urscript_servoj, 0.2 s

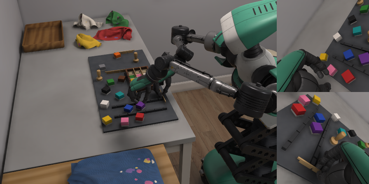R joints 99 59 -71 138 56 -94 77, 481 -136 830, 1 0 -100, 100 -6 1, 0, tips 15 41 124, 24 53 125, 6 54 125, -10 40 61, -21 40 55. L joints 139 33 -103 91 97 -60 30, 625 36 941, -1 0 -100, -86 51 0, 15, tips 15 -32 125, 24 -62 126, 6 -62 125, -10 -40 66, -21 -39 59. Torso joints 92. Base. Camera 860 1093 1721, -17 -81 -56, -97 24 -4
servoj([1.7362, 1.0242, -1.2401, 2.4153, 0.9760, -1.6351, 1.3515]) # right
rq_move(255) # right
set_thumb([0.015, 0.041, 0.124]) # right
set_index([0.024, 0.053, 0.125]) # right
set_middle([0.006, 0.054, 0.125]) # right
set_ring([-0.010, 0.040, 0.061]) # right
set_little([-0.021, 0.040, 0.055]) # right
servoj([2.4328, 0.5830, -1.7923, 1.5967, 1.6908, -1.0552, 0.5214]) # left
rq_move(215) # left
set_thumb([0.015, -0.032, 0.125]) # left
set_index([0.024, -0.062, 0.126]) # left
set_middle([0.006, -0.062, 0.125]) # left
set_ring([-0.010, -0.040, 0.066]) # left
set_little([-0.021, -0.039, 0.059]) # left
set_torso([0.092])
set_base([0.000, 0.000, 0.0000])

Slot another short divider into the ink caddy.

servoj([1.7484, 1.0172, -1.2289, 2.4097, 0.9955, -1.6526, 1.3490]) # right
set_thumb([0.017, 0.059, 0.117]) # right
set_index([0.022, 0.045, 0.121]) # right
set_middle([0.005, 0.044, 0.121]) # right
set_ring([-0.010, 0.040, 0.059]) # right
set_little([-0.021, 0.040, 0.053]) # right
rq_move(214) # left
set_thumb([0.015, -0.032, 0.124]) # left
set_ring([-0.010, -0.040, 0.065]) # left
